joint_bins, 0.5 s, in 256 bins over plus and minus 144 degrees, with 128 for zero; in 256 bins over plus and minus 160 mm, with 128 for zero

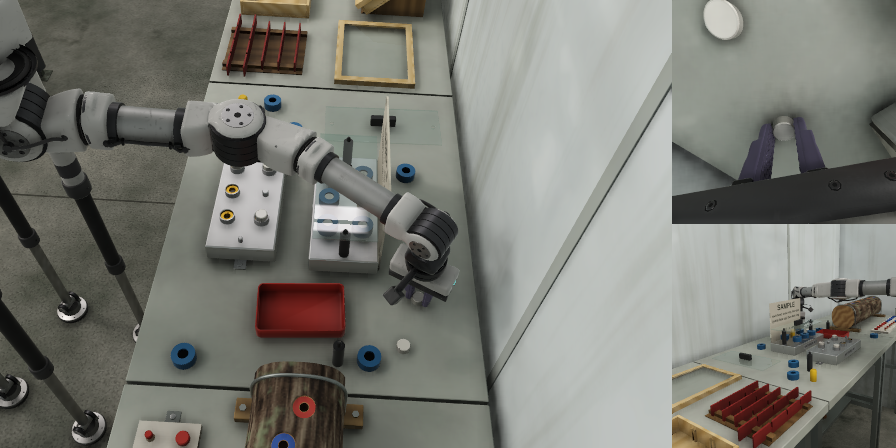R joints -26 88 97 41 93 85 84, 940 88 19, 2 13 -99, -98 18 0, 23. Torso joints 629. Base. Camera 956 -529 968, -18 60 -78, 94 33 4

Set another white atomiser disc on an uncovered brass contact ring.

126 133 126 137 126 133 122 44 128 128 128 128
